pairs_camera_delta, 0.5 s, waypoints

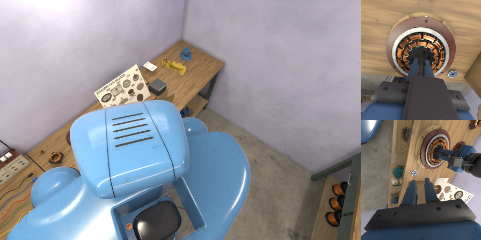R -264 172 1241, -51 19 84, -83 -37 -42, 22. L -482 199 1359, -12 55 83, 62 -61 49, 16. Base. Camera 1380, 11 -55 -83

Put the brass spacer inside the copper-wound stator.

R: position x=+1 y=+1 z=-1 rotation rx=+0.1 ry=+0.0 rz=+0.0 | L: position x=+1 y=+1 z=+0 rotation rx=+0.0 ry=+0.3 rz=-0.2 grip=+27 | base forward=+0 left=+0 turn_left=+0.0
